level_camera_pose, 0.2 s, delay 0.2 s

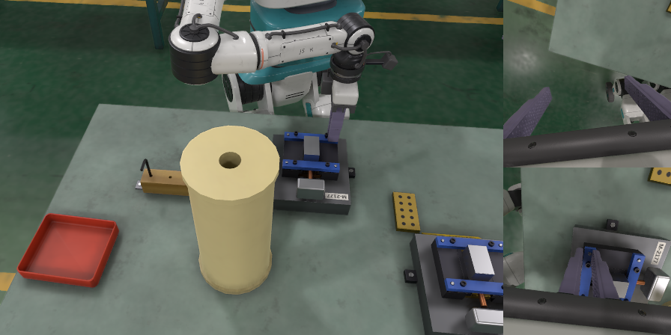R 192 702 703, 0 100 -1, -9 -1 -100, 16. L 606 497 809, 0 100 0, -94 0 -34, 128. Base. Camera 790, 0 76 65, 100 0 0
R548675426500600499491499400016 L651624452500600500406500466128 B500500500

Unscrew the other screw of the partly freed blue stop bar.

R542675423500600500491500400015 B499500500
